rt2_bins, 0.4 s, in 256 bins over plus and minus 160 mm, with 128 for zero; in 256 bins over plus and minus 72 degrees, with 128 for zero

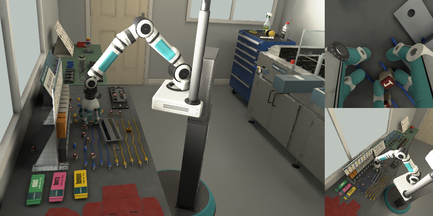R 503 292 23, 3 -6 -100, -48 87 -7, 49, tips 0 -33 147, 30 -10 146, 20 27 146, -19 25 147, -30 -10 146. Base. Camera -221 1751 883, 19 -89 -42, -97 -24 8

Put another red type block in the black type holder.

0 127 108 164 128 128 128 177 128 129 128 128 128 128 128 128 128 127 129 128 128 128 128 128 128 128
